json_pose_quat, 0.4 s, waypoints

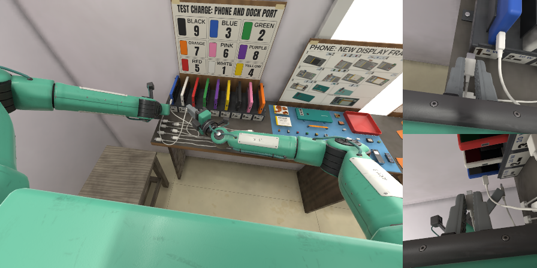R 634 136 115, 69 73 -1, -1 -1 -100, 11. L 672 272 58, 70 -1 -71, -1 -100 0, 15. Base. Camera 129 13 632, 58 8 -81, 14 -99 0
{"right": {"position": [0.634, 0.136, 0.115], "rotation": [0.653, -0.661, 0.263, -0.260], "gripper": 0.011}, "left": {"position": [0.672, 0.272, 0.058], "rotation": [0.003, 0.925, -0.003, 0.380], "gripper": 0.015}, "base": [0.000, 0.000, 0.000]}

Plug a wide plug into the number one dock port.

{"right": {"position": [0.633, 0.143, 0.114], "rotation": [0.650, -0.653, 0.273, -0.275], "gripper": 0.000}, "left": {"position": [0.676, 0.248, 0.034], "rotation": [0.002, 0.925, -0.003, 0.380], "gripper": 0.000}}
